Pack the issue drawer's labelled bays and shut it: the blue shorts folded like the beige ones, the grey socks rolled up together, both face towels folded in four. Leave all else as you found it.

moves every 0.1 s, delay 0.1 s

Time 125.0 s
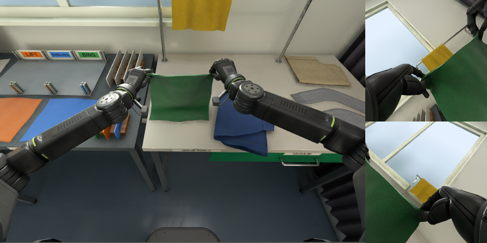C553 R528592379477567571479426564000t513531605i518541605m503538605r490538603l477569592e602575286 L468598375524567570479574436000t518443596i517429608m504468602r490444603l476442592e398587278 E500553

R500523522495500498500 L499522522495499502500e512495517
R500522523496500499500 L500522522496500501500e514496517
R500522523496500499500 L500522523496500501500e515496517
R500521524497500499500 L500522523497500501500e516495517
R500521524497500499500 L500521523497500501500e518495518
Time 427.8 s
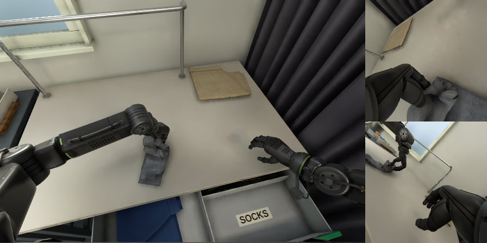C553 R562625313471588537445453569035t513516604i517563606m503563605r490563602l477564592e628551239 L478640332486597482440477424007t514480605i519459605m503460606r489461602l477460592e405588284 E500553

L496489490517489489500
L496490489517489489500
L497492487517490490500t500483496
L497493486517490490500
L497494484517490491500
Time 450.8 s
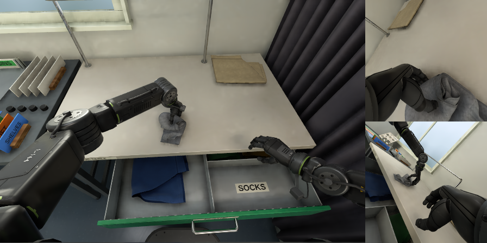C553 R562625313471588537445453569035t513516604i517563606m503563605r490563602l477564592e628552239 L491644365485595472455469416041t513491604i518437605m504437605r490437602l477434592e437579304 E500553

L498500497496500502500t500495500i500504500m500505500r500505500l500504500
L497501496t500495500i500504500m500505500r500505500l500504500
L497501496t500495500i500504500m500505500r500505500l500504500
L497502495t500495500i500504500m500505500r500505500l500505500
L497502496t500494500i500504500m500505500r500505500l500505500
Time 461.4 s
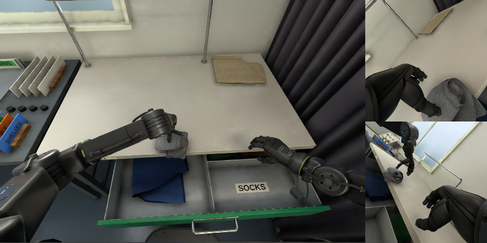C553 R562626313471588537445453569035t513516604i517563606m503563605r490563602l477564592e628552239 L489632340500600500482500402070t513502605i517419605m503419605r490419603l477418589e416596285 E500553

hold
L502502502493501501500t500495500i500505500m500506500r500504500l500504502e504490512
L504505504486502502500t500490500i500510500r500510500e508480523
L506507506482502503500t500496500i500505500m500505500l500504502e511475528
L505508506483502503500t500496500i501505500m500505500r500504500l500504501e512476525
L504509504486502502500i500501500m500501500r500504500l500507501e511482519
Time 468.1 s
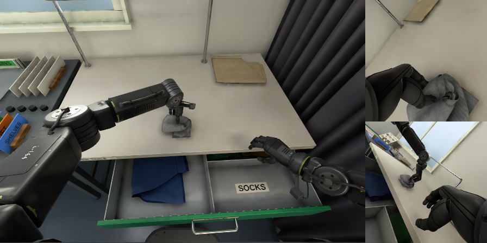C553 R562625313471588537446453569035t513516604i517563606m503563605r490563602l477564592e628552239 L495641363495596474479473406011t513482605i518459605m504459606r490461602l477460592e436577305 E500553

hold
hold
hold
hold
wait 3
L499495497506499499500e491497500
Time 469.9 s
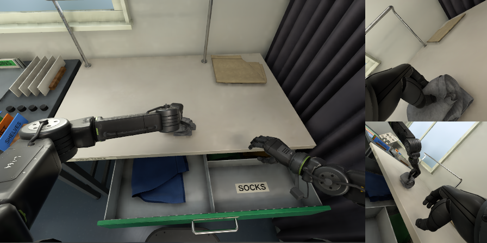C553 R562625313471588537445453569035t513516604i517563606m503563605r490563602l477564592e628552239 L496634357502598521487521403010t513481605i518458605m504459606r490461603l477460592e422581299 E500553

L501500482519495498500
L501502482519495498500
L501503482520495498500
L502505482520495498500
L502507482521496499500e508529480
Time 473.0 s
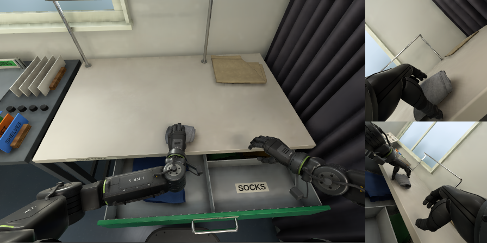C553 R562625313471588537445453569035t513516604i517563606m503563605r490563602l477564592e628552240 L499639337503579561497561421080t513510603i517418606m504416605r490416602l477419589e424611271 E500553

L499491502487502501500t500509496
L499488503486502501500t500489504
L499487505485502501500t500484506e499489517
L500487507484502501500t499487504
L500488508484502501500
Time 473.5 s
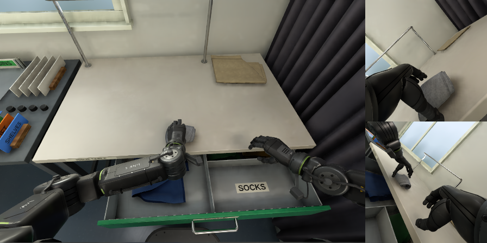C553 R562625313471588537445453569035t513516604i517563606m503563605r490563602l477564592e628552239 L499636338503590543494544410081t513510603i517418606m504416605r490416602l477418589e423608274 E500553

L500489508484502501500
L500490508484502501500
L501493508485502501500
L501495508485502501500e498467534
L499496509486501501500e494458540
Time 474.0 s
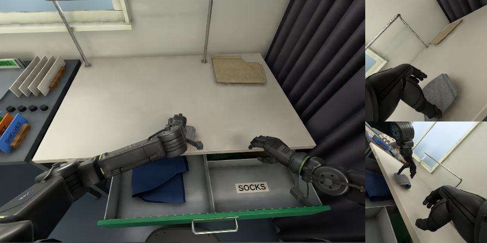C553 R562625313471588537445453569035t513516604i517563606m503563605r490563602l477564592e628552239 L499632341502598522491522403076t512506604i517418606m504416605r490416602l477418589e424604281 E500553

L497496510486501501500e496462534
L497497510487500501500e501476521
L498498506490500501500
hold
L499499500498500500500
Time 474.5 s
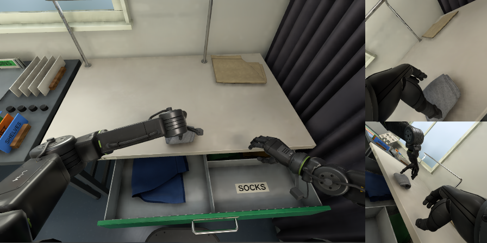C553 R562625313471588537445453569035t513516604i517563606m503563605r490563602l477564592e628552239 L499632344500600504489504401076t512506604i517418606m504416605r490416602l477418589e424592293 E500553

hold
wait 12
Re500501500
Re500501500
R499498499e497527473 Lt500502500i500496499m500497500r500497500l500496498
R508493495501502500500 L499500500501499500500t500505499i500493498m500494500r500494500l500494497
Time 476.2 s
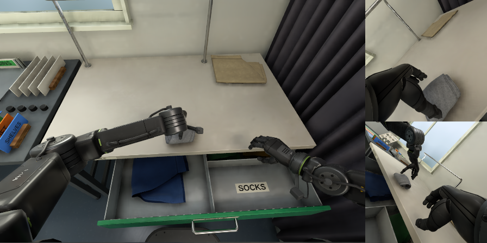C553 R562625313471588537445453569035t513516604i517563606m503563605r490563602l477564592e628552239 L499631344500600503489503401076t512506604i517418606m504416605r490416602l477418589e424591293 E500553

R522488490501505500500 L499501500501498500500e501498502
R534484485501506500500 L499503500502498500500e501498501
R538483483501506501500 L499504500502498500500
R538484483 L499506500501498500500
R537485484 L499508500
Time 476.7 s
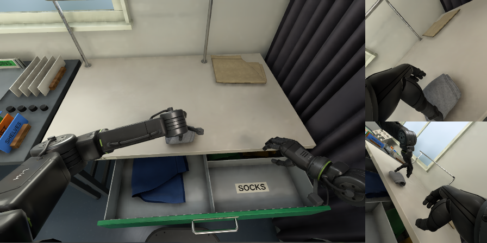C553 R573620309473588540450452572035t513516604i517563606m503563605r490563602l477564592e628541235 L499633345500600505492505400081t512510603i517411604m504410605r489410602l477412586e424591294 E500553

R536486484501500500500 L499511500
R535487485501498500500 L499513500
R533488486501496501500 L499516499
R529490488500494501500 L499519500
R527492488500491502500 L499522500499500500500
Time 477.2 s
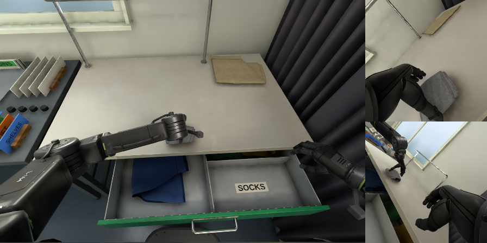C553 R590616302475587542451451572035t513516604i517563606m503563605r490563602l477564592e619517255 L499639345500600505493505400081t512510603i517411604m504410605r489410602l477412586e425594293 E500553

R528495487500491503500e485509541 L499524499e502513499
R524495488e500505505 L500517497499500500500e499517503
R516496492498496503500e502501495 Le496518507
Re500499497 Le494514510
Re500499497 Le494512511
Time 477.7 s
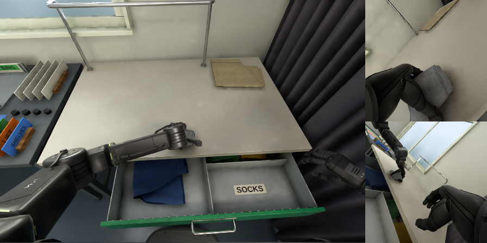C553 R597620298473586543445450567035t513516604i517563606m503563605r490563602l477564592e610523278 L499652345500600504493504400081t512510603i517411604m504410605r489410602l477412586e427599289 E500553

Re500499497 Le494512511
Re500499497 Le494512511
Re500499497 Le494512511
Re500499497 Le494512511
Re500499497 Le494512511
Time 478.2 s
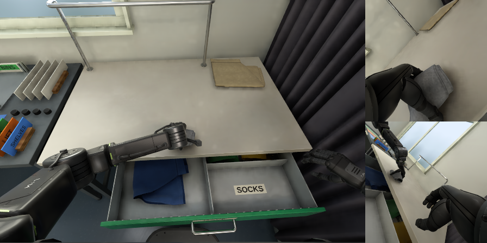C553 R598619298473586543445450567035t513516604i517563606m503563605r490563602l477564592e611523278 L499652345500600504493504400081t512510603i517411604m504410605r489410602l477412586e428599288 E500553

Re501499498 Le494512511
Re501499498 Le494512511
R499499499500500500500 Lt500490501i500505501m500505500r500505500l500503502
Lt500485501i500510501m500511500r500510500l500508504
Lt500485501i500513501m500512500r500511500l500509505
Lt500487500i500512500m500512500r500511500l500509504
Lt500487500i500511500m500512500r500511500l500509502
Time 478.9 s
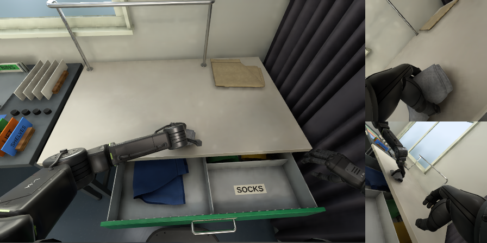C553 R598619298473586543445450567035t513516604i517563606m503563605r490563602l477564592e611523278 L499652345500600503493503400064t512497604i517421605m504420605r490419602l477419589e428599288 E500553

Lt500487500i500511500m500512500r500511500l500512501
Lt500489500i500511500m500512500r500511500l500512500
Lt501496500i500511500m500511500r500512500l500511500
Lt501497500i500506500m500505500r500505500l500505500
Lt500501500i500501500m499500500r500506500l500505500
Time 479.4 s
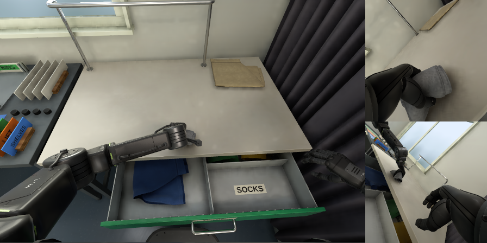C553 R598619298473586543445450567035t513516604i517563606m503563605r490563602l477564592e611523278 L499652345500600503493503400031t512482605i517438606m504438605r490437603l477437592e428599288 E500553

Lt500494499i500503499m500501500r500506500l500505500
Lt501491498i500505499m500502499
hold
Lm500502500r500502499l500502500
hold
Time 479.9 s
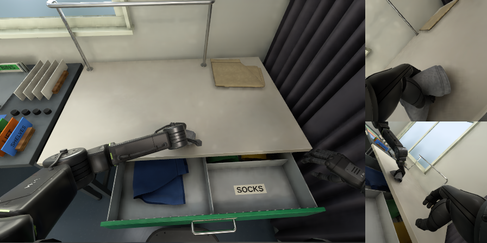C553 R598619298473586543445450567035t513516604i517563606m503563605r490563602l477564592e611523278 L499652345500600503493503400023t513477604i517442605m503441605r490444603l477443592e428599288 E500553

Lt500496500i500503500r500502500
Lm500502500l500501500
Li500504499r500502500l500502500
Lm500502500r500503500
Lt500498500i500502500l500502500
Lt500499500
Lr500502499
Ll500501500
Lt500499500r500502500
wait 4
Lt500499500
hold
hold
Ll500501500
hold
hold
hold
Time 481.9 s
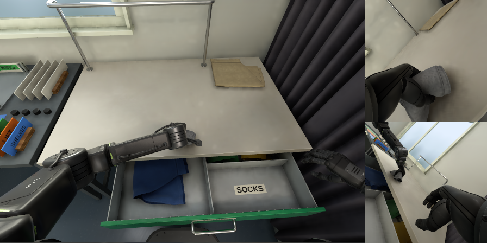C553 R598619298473586543445450567035t513516604i517563606m503563605r490563602l477564592e611523278 L499652345500600503493503400022t513478605i517444605m503444605r489449603l477449592e428599288 E500553

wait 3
L501483498501501499500
L503469496503502499500
L507463494504504499500
L512467490505506500500
L520475484505509499500
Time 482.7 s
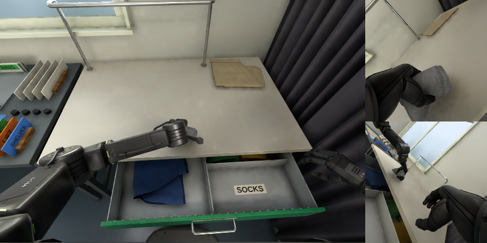C553 R598619298473586543445450567035t513516604i517563606m503563605r490563602l477564592e611523278 L500643344501600507490507401021t513478605i517444605m503444605r489450603l477449592e427597289 E500553

L528480477505512499500e506498504
L533486472505513499500e511500503
L535491469504513499500e515502503
L535496469502513499500
L535499470501513500500
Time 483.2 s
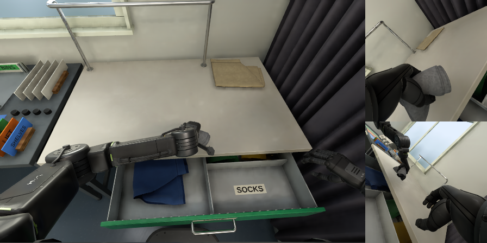C553 R598620298473586543445450567035t513516604i517563606m503563605r490563602l477564592e611523278 L513637334503599513474514404021t513478605i517444605m503444605r489450603l477449592e429597290 E500553

L535502470500513500500
L536503470500512500500
L535505470500512499500
L534506470500511499500
L532508471500510500500e523505498
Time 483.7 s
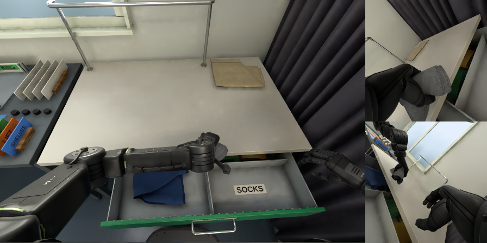C553 R598619298473586543445450567035t513516604i517563606m503563605r490563602l477564592e611523278 L528638322506599513457514411021t513478605i517445605m503444605r489450603l477449592e438600290 E500553

L531509472500508500500e524505497
L529511474500506500500e524505496
L527514475499505499500
L525520475499504500500
L524526475498503500500
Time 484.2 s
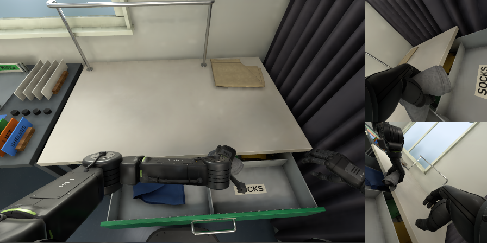C553 R597619298473586543445450567035t513516604i517563606m503563605r490563602l477564592e610523278 L540643311507599512448514415021t513478605i517445605m503444605r489450603l477449592e448602288 E500553

L523532477498502501500
L521536479498502501500e523517475
L516539483498501501500e520516475
L511539487497501501500e517513478
L506540492497501502500e514509484
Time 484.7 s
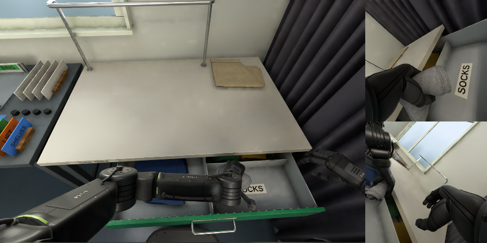C553 R597619298473586543445450567035t513516604i517563606m503563605r490563602l477564592e610523278 L549657303505599509446510416021t513478605i517445605m503444605r489450603l477449592e457608280 E500553

L503541495497500502500e514506487
L501543497497500502500
L500541498497500502500
L499530498
hold
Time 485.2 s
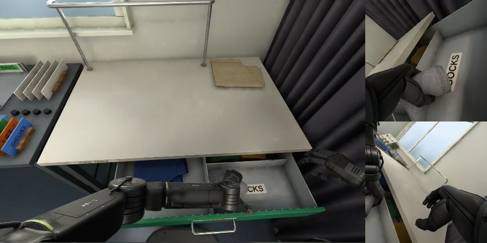C553 R597619298473586543445450567035t513516604i517563606m503563605r490563602l477564592e610522278 L551675301502600504445504416021t513478605i517445605m503444605r489450603l477449592e463611274 E500553

L499505499
hold
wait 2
R499500499
R499503499e500505500 Le499503503
R499508499e500510500 L499498499e498507505
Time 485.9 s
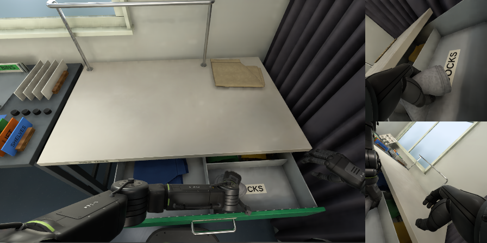C553 R597620298473586543445450567035t513516604i517563606m503563605r490563602l477564592e610522278 L551677301502600503445504416021t513478605i517445605m503444605r489450603l477449592e465611272 E500553

R499513499e500515500 Le496512506
R499517499e500519500 Le495516506
R499521499e500522500 Le495519507
R499522499e500524500 Le495521507
R499523499e500524500 Le496521507
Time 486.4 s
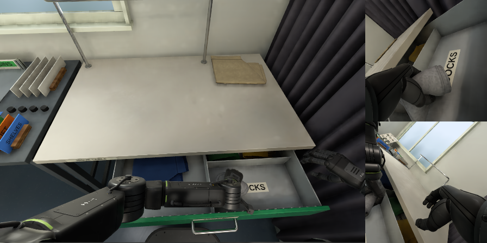C553 R597620298473586543445450567035t513516604i517563606m503563605r490563602l477564592e611522278 L551671301502600503445504416021t513478605i517445605m503444605r489450603l477449592e463609275 E500553

R499521499e500523500 Le497519507
R499519499e500520500 L499500500e498517506
R499515499e500516500 Le499513505
R499510499e500512500
hold
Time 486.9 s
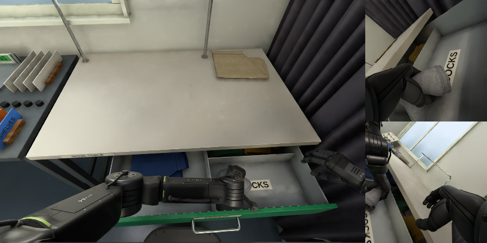C553 R597619298473586543445450567035t513516604i517563606m503563605r490563602l477564592e610522278 L551662301502600503445504416021t513478605i517445605m503444605r489450603l477449592e461609277 E500553

hold
hold
L501507501499500500500
L503514503
L504518505498500500500
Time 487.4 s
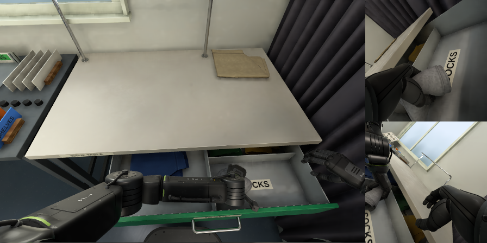C553 R597619298473586543445450567035t513516604i517563606m503563605r490563602l477564592e610522278 L551662302502600503445503416021t513478605i517445605m503444605r489450603l477449592e461609278 E500553

L504517506
L504515505499500500500
L503513505499500501500
L502511505
L502508504499500501500
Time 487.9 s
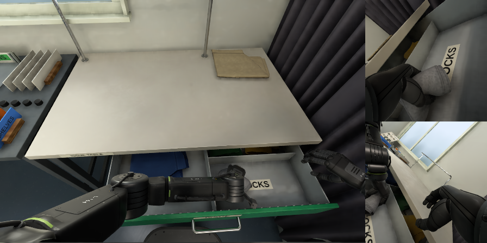C553 R597619298473586543445450567035t513516604i517563606m503563605r490563602l477564592e610522278 L553669304501600501445501416021t513478605i517445605m503444605r489450603l477449592e465609276 E500553

L501505502
L500502501
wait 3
Ll500499500
Lt499506501i500493501m500493501r500492501l499492501
Lt499519501i500480502m500483502r500480502l498480501
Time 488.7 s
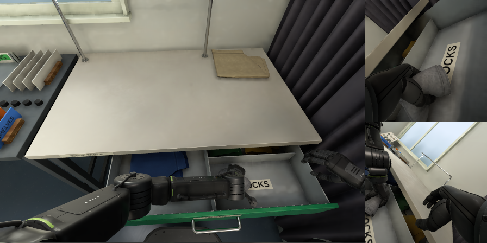C553 R597619298473586543445450567035t513516604i517563606m503563605r490563602l477564592e610522278 L553671305500600500445500416022t513479605i517444605m503444605r489449603l477448592e467608276 E500553

Lt500525500i500475501m500472500r500469500l499472497
Lt501524498i500476498l501476494
Lt501513498m500483498r500486498l502489496
Li500495499m500493499r500492498l501494497
Lm500498500l501498499
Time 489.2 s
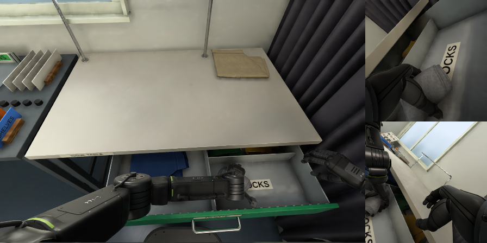C553 R597619298473586543445450567035t513516604i517563606m503563605r490563602l477564592e610522278 L553671305500600500445500416081t513507604i517414605m503414605r489417603l477418588e467608276 E500553

hold
Lm500501500
Ll500499500
hold
Ll499499499
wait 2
Ll500499500
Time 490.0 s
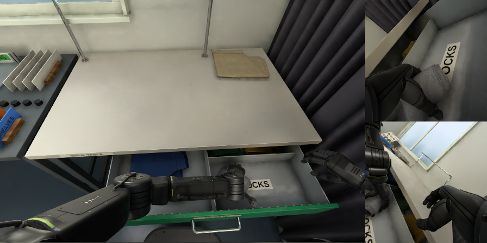C553 R597619298473586543445450567035t513516604i517563606m503563605r490563602l477564592e610522278 L553671305500600500445500416081t513508604i518414605m503413605r489413602l477415587e467608276 E500553

hold
hold
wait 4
L499498499
hold
L499497499
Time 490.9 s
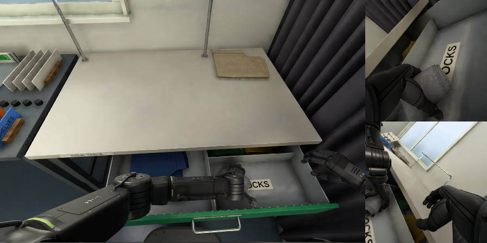C553 R597619298473586543445450567035t513516604i517563606m503563605r490563602l477564592e610522278 L553671305500600500445500416081t513508604i518414605m503413605r489413602l476414587e467608276 E500553

L499497500
L499496500
L499496500
L499495499
L499493499
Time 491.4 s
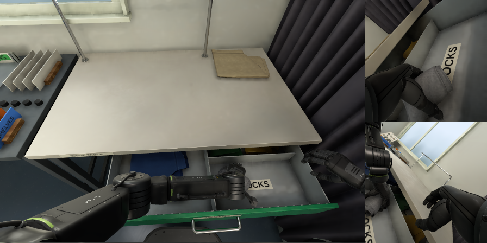C553 R597619298473586543445450567035t513516604i517563606m503563605r490563602l477564592e610522278 L553670305500600500445500416081t513508604i518414605m503413605r489413602l476414587e467608276 E500553

L499490499501500499500
L499484498502500498500
L498478498504500497500e491498506
L498472497505500496500e490498507
L497469496506500496500e488498507
